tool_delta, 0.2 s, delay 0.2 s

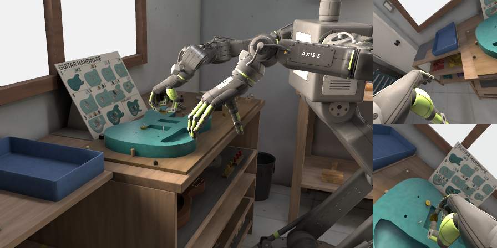R -71 380 1366, 1 100 0, -91 1 41, 7, tips 18 31 107, 18 62 108, 7 45 64, -10 43 57, -22 41 52. L 78 312 970, 1 100 -1, 99 -1 14, 96, tips 15 12 123, 21 -106 124, 4 -106 125, -13 -107 122, -28 -104 102. Base. Camera 496, 0 29 96, 100 -1 0

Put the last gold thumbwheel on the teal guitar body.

R518496533500501497493t500503498i500495498m500500500r500499500l501499501 L501500499500500500500 B500500500
